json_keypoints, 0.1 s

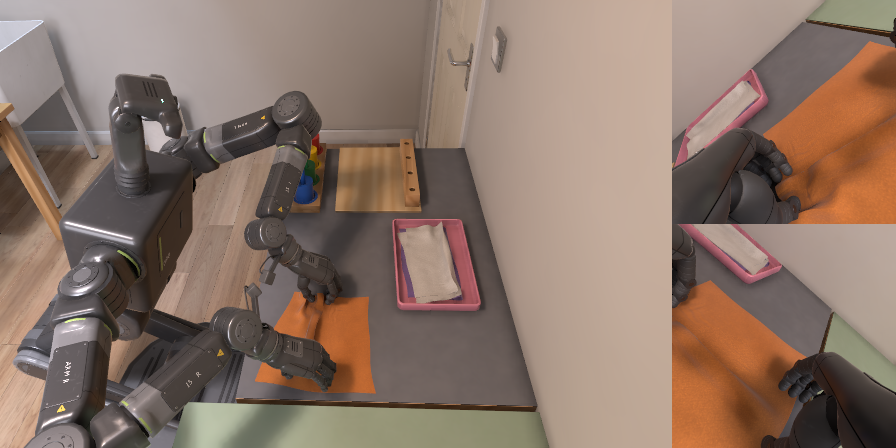R 473 -234 30, 0 3 -100, 98 19 1, 53, tips 15 13 125, 21 81 126, 4 81 125, -13 81 122, -28 84 109. L 466 -29 15, 1 1 -100, -100 -6 -1, 24, tips 15 -29 124, 21 -67 125, 4 -68 125, -13 -68 122, -28 -69 109. Base. Camera 633 -726 891, -12 73 -67, 99 14 -4
{"right": {"points": [472.4, -237.9, 149.5, 436.8, -241.0, 29.3, 508.8, -227.4, 29.9], "thumb": [15.0, 12.9, 124.6], "index": [21.2, 81.0, 125.6], "middle": [3.7, 81.1, 125.3], "ring": [-12.8, 81.4, 122.0], "little": [-27.6, 83.5, 109.5]}, "left": {"points": [464.9, -29.7, 134.7, 444.5, -30.3, 14.4, 488.5, -27.7, 15.0], "thumb": [15.1, -28.7, 123.5], "index": [20.8, -67.5, 124.9], "middle": [3.9, -68.1, 124.8], "ring": [-12.6, -67.6, 121.6], "little": [-27.7, -69.5, 109.5]}, "base": [0.0, 0.0, 0.000]}

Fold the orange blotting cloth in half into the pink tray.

{"right": {"points": [472.3, -237.9, 149.6, 436.6, -241.0, 29.3, 508.8, -227.4, 30.0], "thumb": [15.1, 12.6, 124.6], "index": [21.1, 80.9, 125.6], "middle": [3.7, 81.3, 125.3], "ring": [-12.8, 81.6, 122.0], "little": [-27.5, 83.7, 109.4]}, "left": {"points": [461.7, -29.8, 132.6, 429.7, -30.9, 12.3, 496.1, -27.0, 13.0], "thumb": [15.1, -12.7, 124.5], "index": [20.8, -77.5, 125.9], "middle": [3.9, -77.1, 125.8], "ring": [-12.6, -73.6, 121.6], "little": [-27.7, -75.5, 109.5]}, "base": [0.1, 0.0, 0.000]}
